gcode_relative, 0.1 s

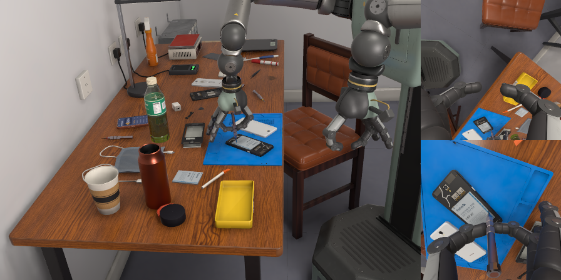R 541 -177 68, -1 -3 -100, 98 -19 0, 5, tips 0 -13 129, 23 81 144, 0 10 131, -23 81 144. L 473 287 217, 18 1 -98, 98 -2 18, 26, tips 0 23 129, 23 -102 129, 0 -21 131, -23 -102 129. Base. Camera 1066 996 770, -30 -81 -49, -92 39 -8

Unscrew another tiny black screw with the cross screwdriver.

T1 G91 G1 X0.0 Y0.0 Z0.0 A0.0 B0.0 C0.0 S0.0
T2 G91 G1 X0.0 Y0.0 Z0.0 A0.0 B0.0 C0.0 S26.5
